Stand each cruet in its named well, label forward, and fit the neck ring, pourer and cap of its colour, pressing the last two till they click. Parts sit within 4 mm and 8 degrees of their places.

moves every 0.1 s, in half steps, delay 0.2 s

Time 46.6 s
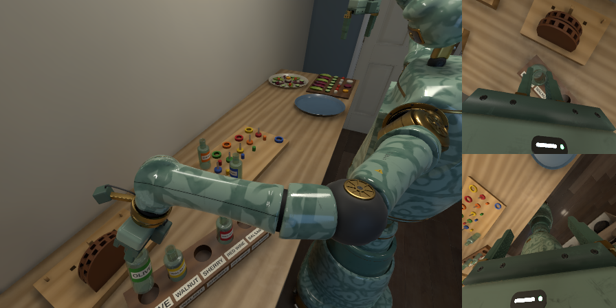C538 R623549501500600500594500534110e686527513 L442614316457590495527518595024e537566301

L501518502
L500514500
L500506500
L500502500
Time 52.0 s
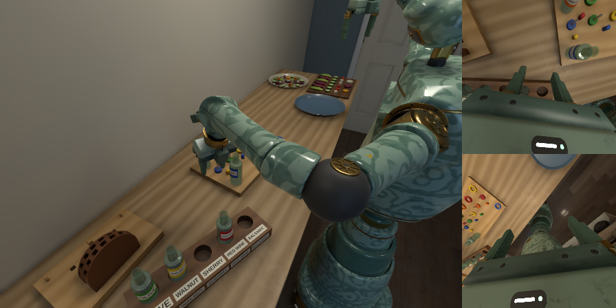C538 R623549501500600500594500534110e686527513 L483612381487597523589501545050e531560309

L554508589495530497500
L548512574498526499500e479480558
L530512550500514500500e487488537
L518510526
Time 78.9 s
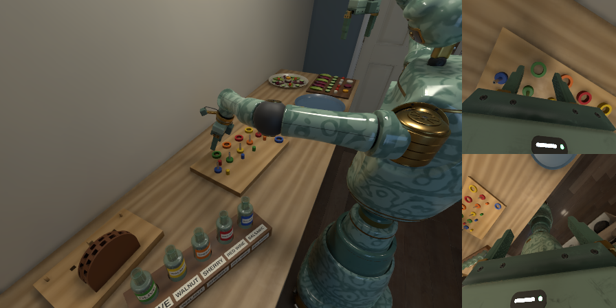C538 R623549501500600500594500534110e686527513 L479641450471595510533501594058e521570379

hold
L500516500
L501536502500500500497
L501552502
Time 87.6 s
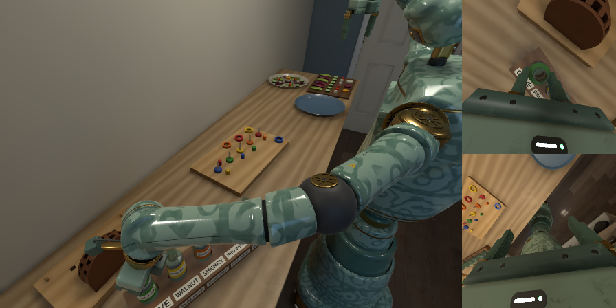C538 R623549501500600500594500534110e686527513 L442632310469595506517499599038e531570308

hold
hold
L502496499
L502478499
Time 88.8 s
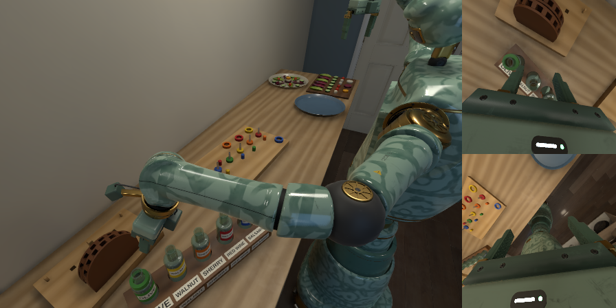C538 R623549501500600500594500534110e686527513 L451616334466594510530500595059e537567301

L552512629502516501500
Re502500499 L552514629502518501500e482486524
L552516629502518501500
L550516629503516503500
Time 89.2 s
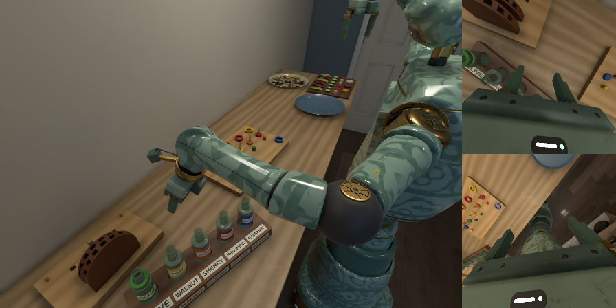C538 R623549501500600500594500534110e686527513 L460618357466593514540501592059e536567302

L552518629502516501500
L552516629502516501500
L552516629502518501500e464486566
L552516627505518503500e464486572
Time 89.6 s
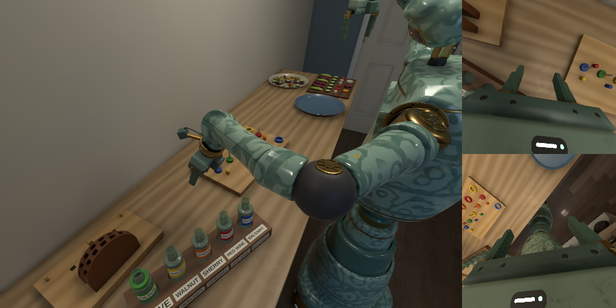C538 R623549501500600500594500534110e686527513 L471621384465592519550501586059e530564311

L554516626505516503500e467488582
L554516628502516501500
L551514625502516501500
L552514627503516503500
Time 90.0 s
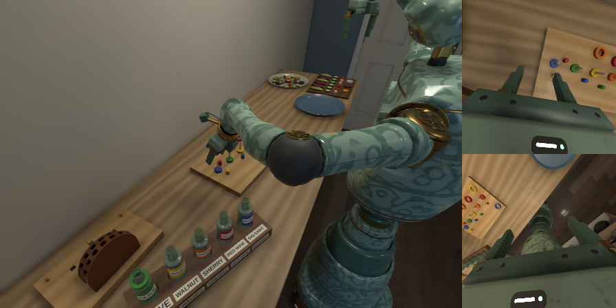C538 R623549501500600500594500534110e686527513 L482625411466591525560501580059e522561327

L551516625503516503500
L551516625503516503500
L552514627505516503500e501508610
L551514625505516503500
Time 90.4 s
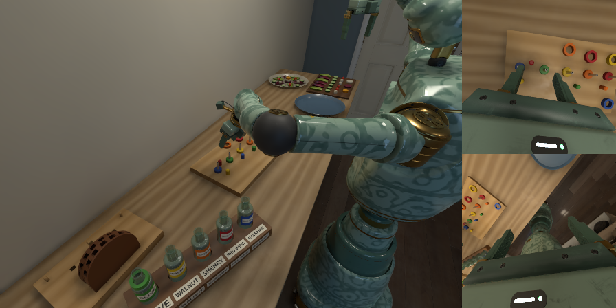C538 R623549501500600500594500534110e686527513 L493628438467590530569501572059e517562348

L553514624502516501500
L551516623503516503500
L551518623503516503500
L550520621505516503500
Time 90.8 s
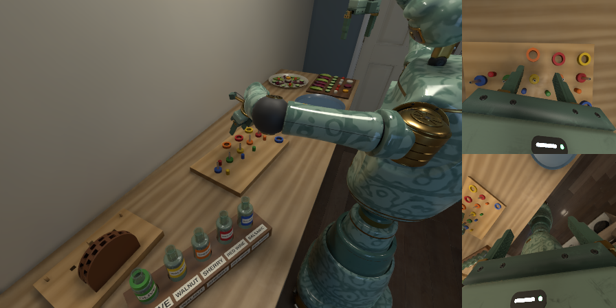C538 R623549501500600500594500534110e686527513 L504631465470589535577501564059e519564372

L547520616505516503500
L540522599503514503500
L530522577503512503500
L520520548
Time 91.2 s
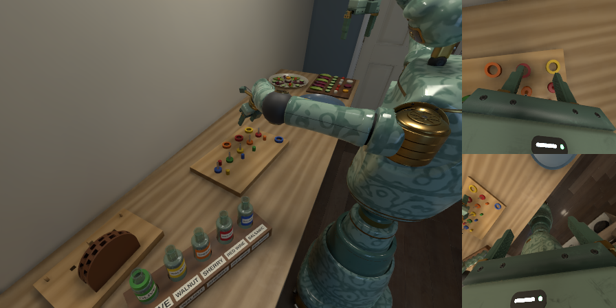C538 R623549501500600500594500534110e686527513 L515636490473588540584501554059e529571395

L509516526
L501510510
L499504502
hold
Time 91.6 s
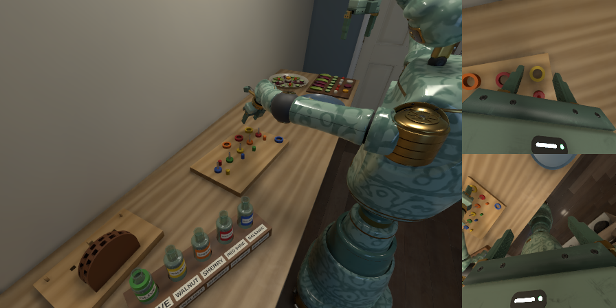C538 R623549501500600500594500534110e686527513 L519640500474587542586501551059e537576406

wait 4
L499500498
hold
hold
L500500500
hold
L500502500500500500497
L502516499
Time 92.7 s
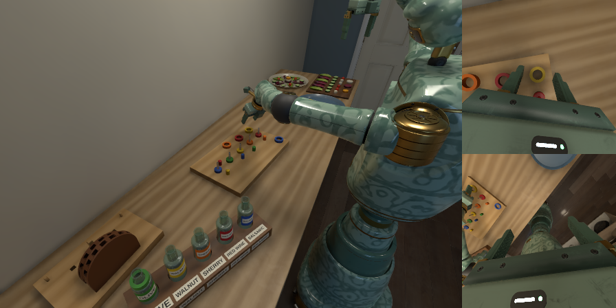C538 R623549501500600500594500534110e686527513 L519640500474587542586501551059e537577406

L504534499
L504550499
L502556499
L502542499
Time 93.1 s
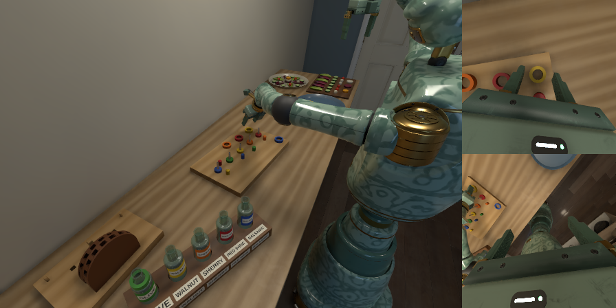C538 R623549501500600500594500534110e686527513 L519644500474587542586501551056e538579407

L499526498500500500497
L500512500500500500497
L500506500
hold
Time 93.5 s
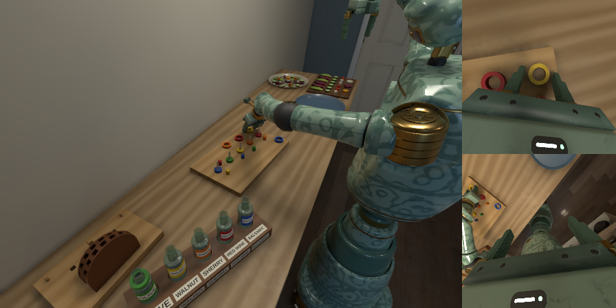C538 R623549501500600500594500534110e686527513 L519654500474587542586501551053e540585408

hold
L502500499500500500460
L502500499500500500460
L499500498500500500490
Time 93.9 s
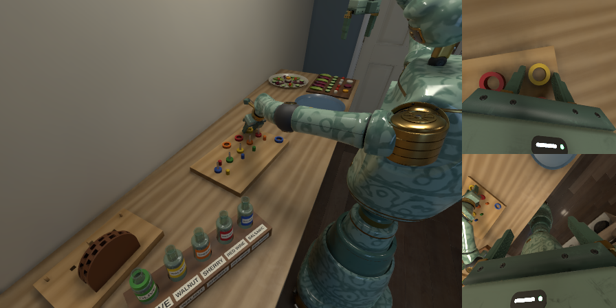C538 R623549501500600500594500534110e686527513 L519654500474587542586501551040e541586408

L499500498500500500490
L499500498500500500490
hold
hold
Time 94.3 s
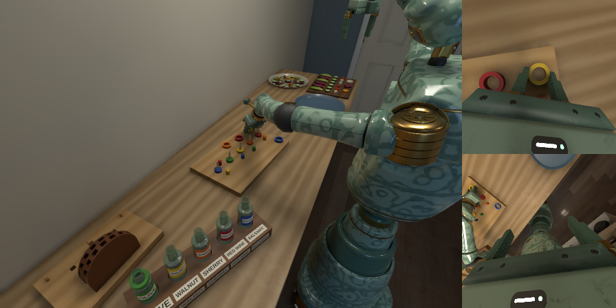C538 R623549501500600500594500534110e686527513 L519654500474587543586501551038e540586408

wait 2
L499478496
L496454487499500502500
L484440459
L476442428497500503500
L468450407497500503500
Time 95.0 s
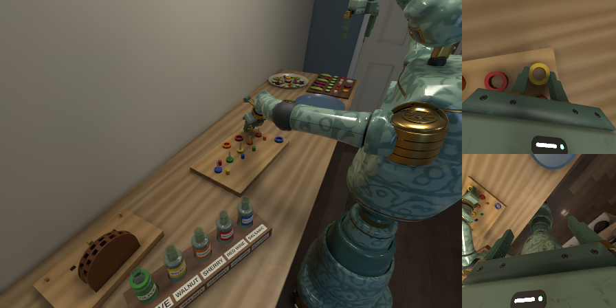C538 R623549501500600500594500534110e686527513 L519650499473587542586502551038e538582406

L465462398497500503500
L464470394497500503500e452454401
L466476393497500503500e462464407
L466478393497500503500e469474403
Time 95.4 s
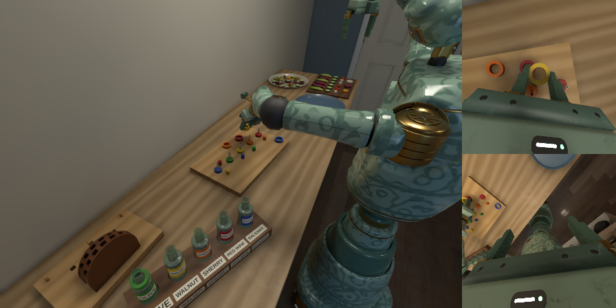C538 R623549501500600500594500534110e686527513 L512639481471586541586505551038e525572389

L463482390497500503500e477476401
L461482390497500503500
L464482392497500503500
L464482394497500505500
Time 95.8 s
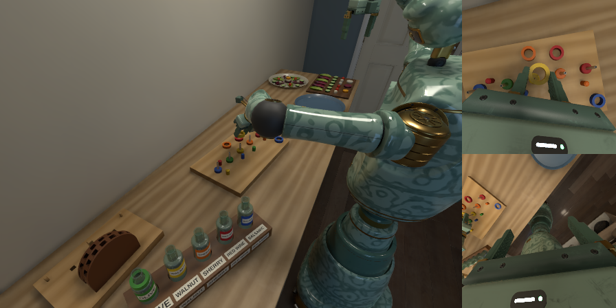C538 R623549501500600500594500534110e686527513 L505635459468586540586508551038e518565368

L464482392497500505500
L463482390497500503500
L464482392497500503500
L462482392495500504500e527494401
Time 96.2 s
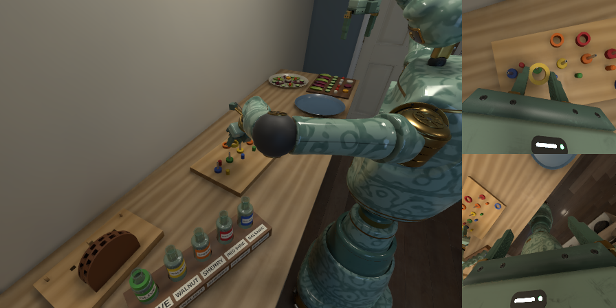C538 R623549501500600500594500534110e686527513 L497631436466586539586512550038e518562345

L462482392495500505500e532498406
Re499498498 L464480392e539504408
L464482392497498503500
L464482392497500503500
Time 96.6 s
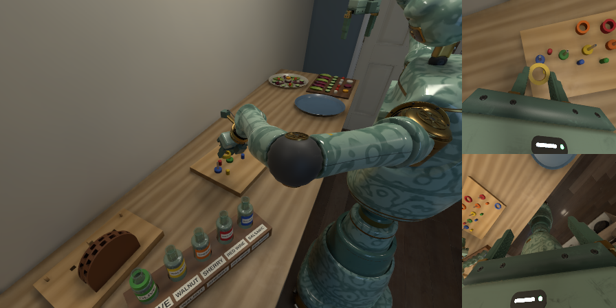C538 R623549501500600500594500534110e686527513 L489627413463585537585515550038e523562324

L464482392497500505500
L462480392497500505500
L464480392497498505500
L464482392497498505500
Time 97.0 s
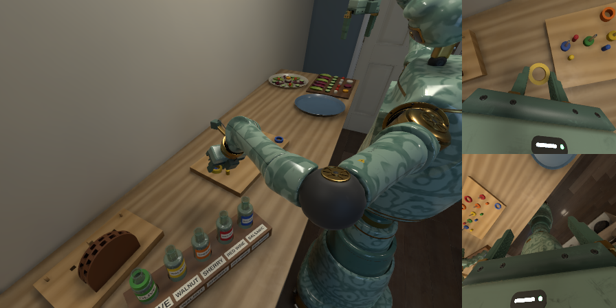C538 R623549501500600500594500534110e686527513 L481623390461585536585518549038e533566305

L464482392495498504500
L464482394495500504500
L464482394497500505500
L464484394497500505500e535526478
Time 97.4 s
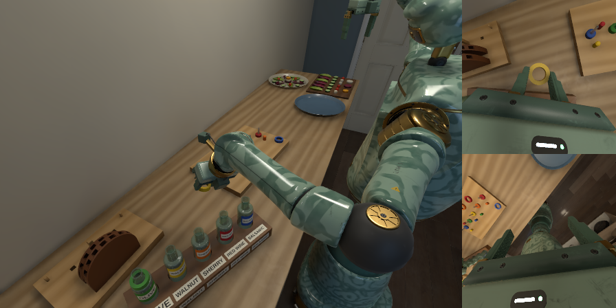C538 R623549501500600500594500534110e687527513 L474619367459585534584521549038e544572294

L464484392497498505500e523524485
L464488394497498505500
L465494398495500504500
L471502412495500504500
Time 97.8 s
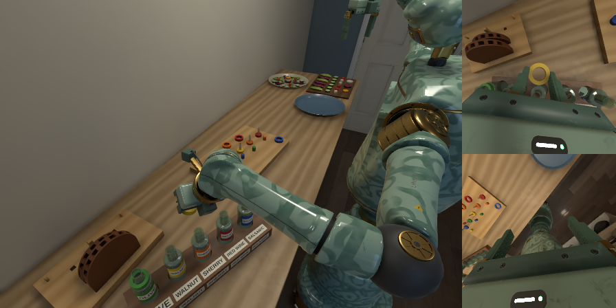C538 R623549501500600500594500534110e686527513 L466615344456584533584525549038e551577289

L478508436
L488514464
L496518487
L499520498
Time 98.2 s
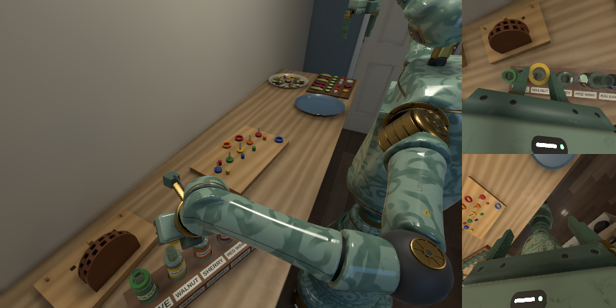C538 R623549500500600500594500534110e686527513 L459616325454583531583527549038e553577287

L500516500
L501510502
hold
hold
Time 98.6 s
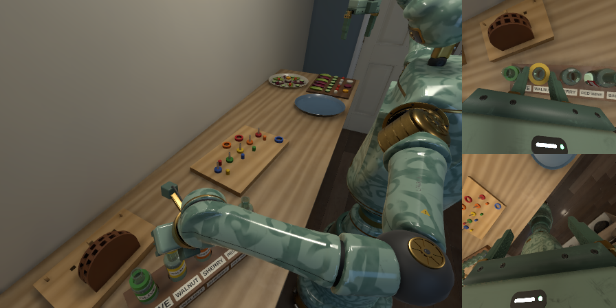C538 R623549501500600500594500534110e686527513 L459619324454583531583527548038e554578287

hold
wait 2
L501506502
L499512502
L499512502
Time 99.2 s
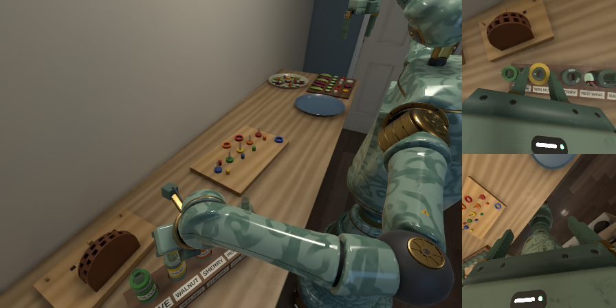C538 R623549501500600500594500534110e686527513 L459620324454583531583527548038e554578287

L500510500
L497506497
L495502495503500497500
L495504495509500487500
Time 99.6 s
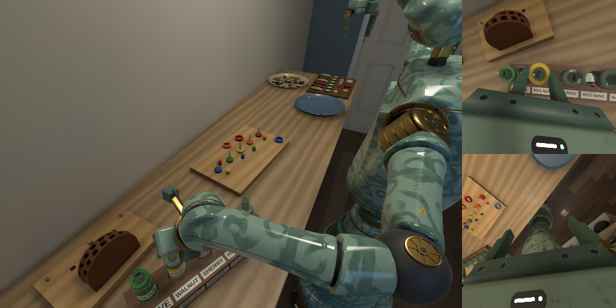C538 R623549501500600500594500534110e686527513 L458623325454583531583527548038e553577287

L497506497516500475500
L498506499518500468500
L500504500517500470500
L500500500510500483500
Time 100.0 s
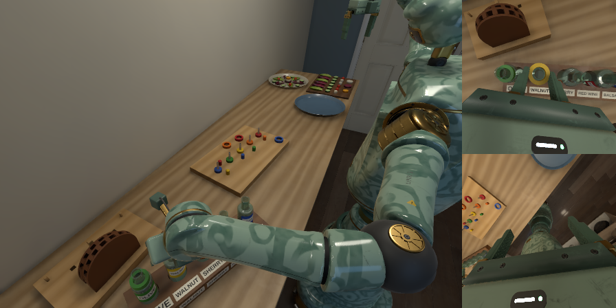C538 R623549501500600500594500534110e686527513 L457624324465586538586512550038e549575290

hold
hold
hold
hold
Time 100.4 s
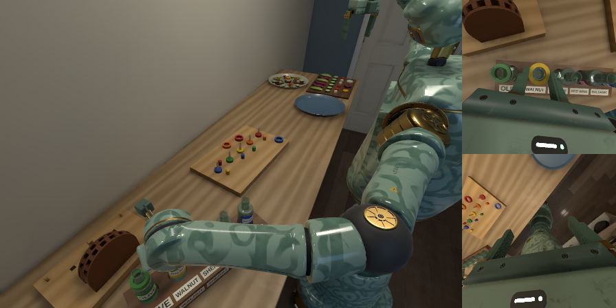C538 R623549501500600500594500534110e686527513 L457624324475587543586500550038e543572295

hold
L502510499
L502520499
L500524500
L500524500
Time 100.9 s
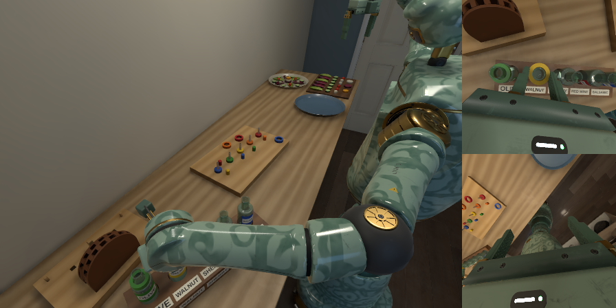C538 R623549501500600500594500534110e686527513 L457626324475586543586500550038e543572294

L500522500
L502516499
L502508499
L501504498500500500518
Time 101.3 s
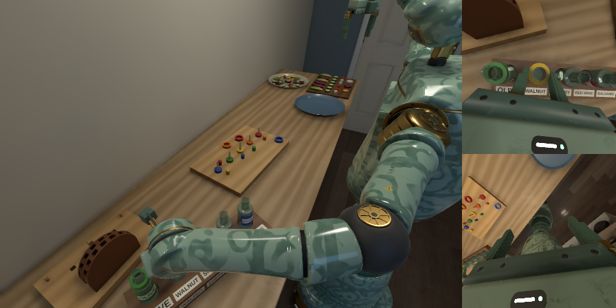C538 R623549501500600500594500534110e686527513 L457631324475586544586500550038e543572295

hold
L500500500
hold
L500496500
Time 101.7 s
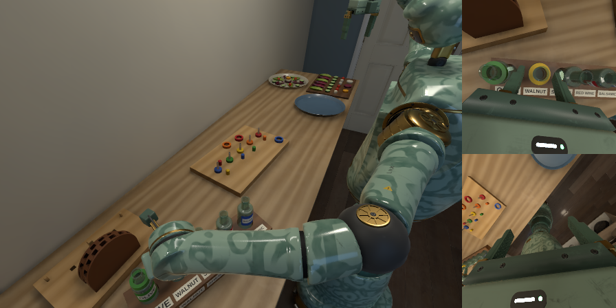C538 R623549501500600500594500534110e686527513 L457632324475586544586500550056e543572295

L500476500
L501456504
L502446531
L502448560498502499503
L499468587497504497500
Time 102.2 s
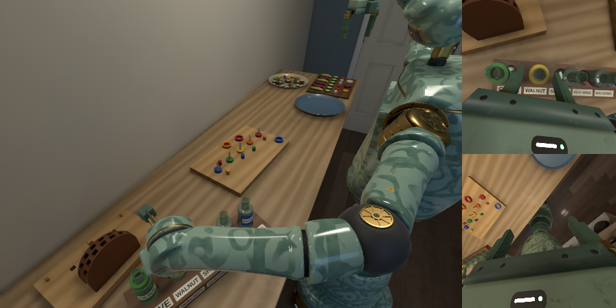C538 R623549501500600500594500534110e686527513 L457627324475586543586500550056e543572295

L498492606497504497500
L501506614497504497500
L501508614496504499500
L500510612496504499500
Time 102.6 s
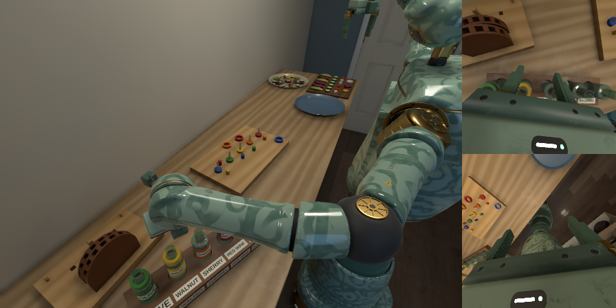C538 R623549501500600500594500534110e686527513 L457620341477588542587499549059e540569298

L501510610498504499500e460482551
L504510611498504499500e459480555
L506512612498504499500e461482563
L511512613498504499500
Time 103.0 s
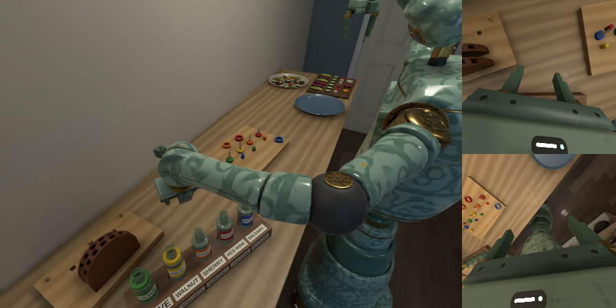C538 R623549501500600500594500534110e686527513 L457623365479590539589500546059e532566308

L515512612498504499500
L518510609496504499500
L522510608496504499500
L526512609498504499500
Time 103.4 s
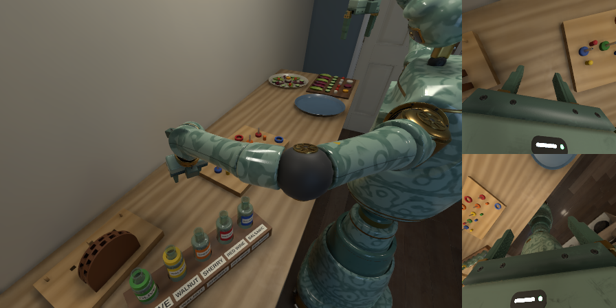C538 R623549501500600500594500534110e686527513 L460626392482591537590500543059e522563326

L532514607498504499500
L536512606498504499500
L539510603498504499500
L544510604496504499500e496494582
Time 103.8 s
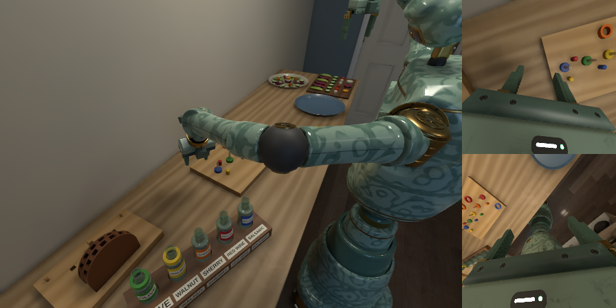C538 R623549501500600500594500534110e686527513 L465629413484592535591500541059e519562338

L547512601496504499500e499492587
L549512601498504499500e503500586
L551514600498504499500
L550516598496504499500
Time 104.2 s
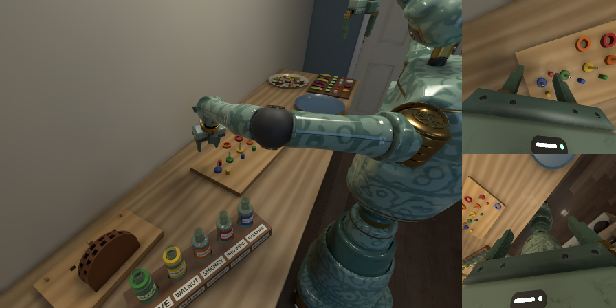C538 R623549501500600500594500534110e686527513 L476632438486594532592501538059e517562361

L550520598496504499500
L544520590498502499500
L537522575498502499500
L526520549
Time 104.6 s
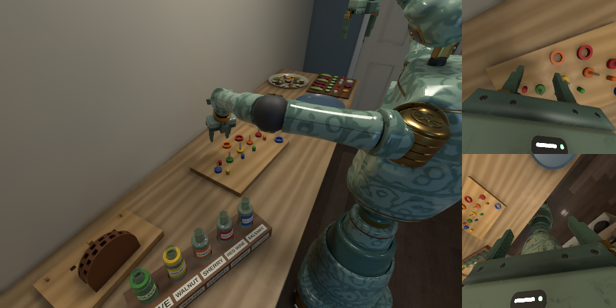C538 R623549501500600500594500534110e686527513 L485635457488595530593501536059e520564376

L515518525
L505512509
L501506504
hold
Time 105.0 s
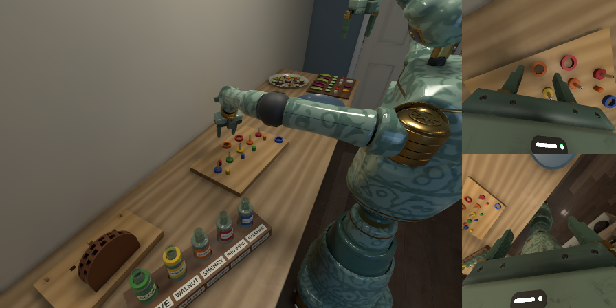C538 R623549501500600500594500534110e686527513 L491640468489595528594500535059e525569388

L500500500
hold
hold
hold
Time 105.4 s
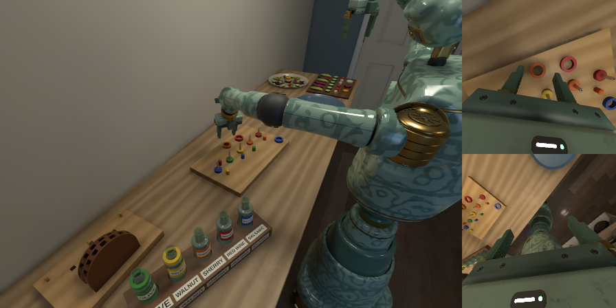C538 R623549501500600500594500534110e686527513 L491641469489595529594501535059e525569389

L502516499500500500497
L502534499
L501552498
L501556498
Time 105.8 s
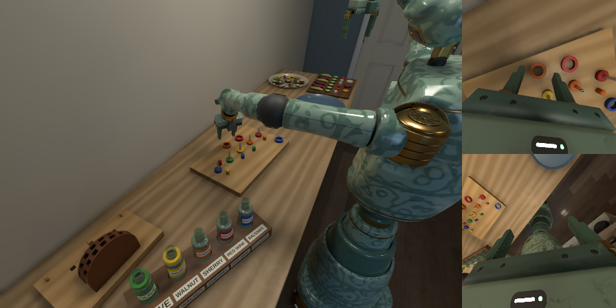C538 R623549501500600500594500534110e686527513 L491643469489595529594501535056e525570389

L501544498
L500526500
L500512500500500500497
L502506499500500500497
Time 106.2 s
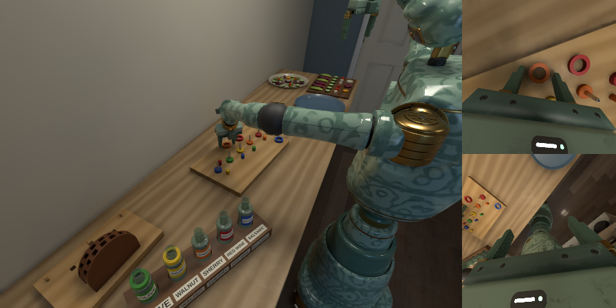C538 R623549501500600500594500534110e686527513 L491653469489595529594500535056e526577390

hold
hold
hold
L500498500500500500460
L500498500500500500460
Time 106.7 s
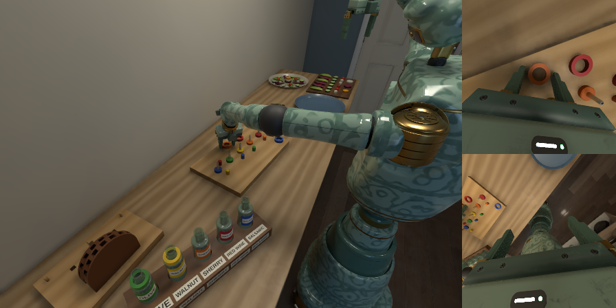C538 R623549501500600500594500534110e686527513 L491655469489595529594500535053e527578391

L502500499500500500490
L501500498500500500490
L499498498500500500490
hold
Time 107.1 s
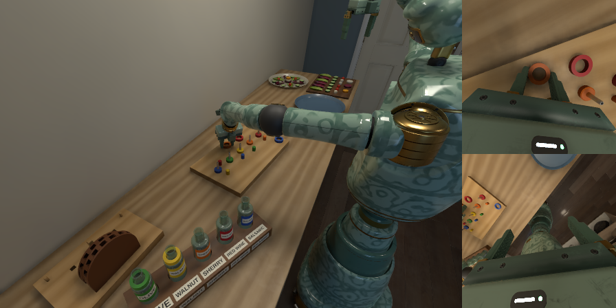C538 R623549501500600500594500534110e686527513 L491655469489595529594500535041e527578391

hold
hold
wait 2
L501478496
L500456485499502498500
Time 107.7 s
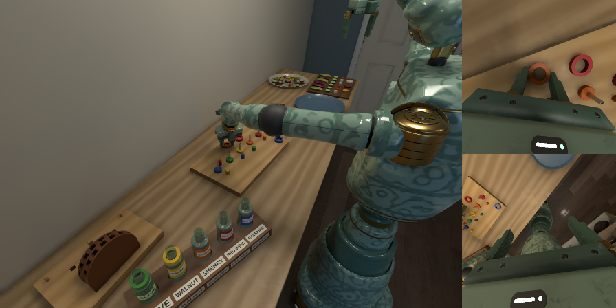C538 R623549501500600500594500534110e686527513 L491655469489595529594500535041e527578391

L495442454501504496500
L489440424502504493500
L486446404504504493500
L488456396502504493500
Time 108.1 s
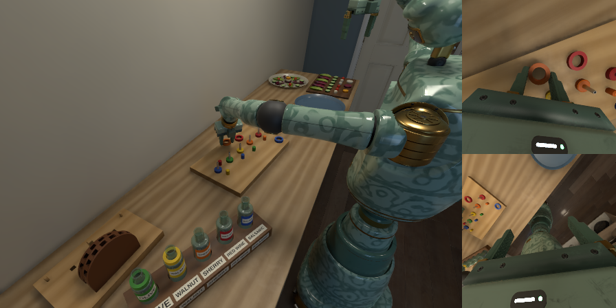C538 R623549501500600500594500534110e686527513 L490646462491595529594499533041e521570379

L486464392502504491500
L486468392502504491500
L486470392502504493500
L486472390500504494500
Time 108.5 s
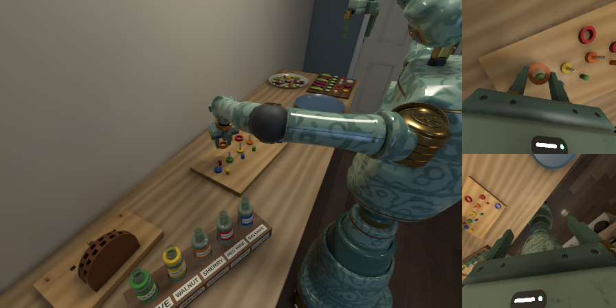C538 R623549501500600500594500534110e686527513 L487637443495595531595494531041e517565362

L486474390500504494500
L486474390500506494500e517486412
L485474388500506494500
L486476390500504494500
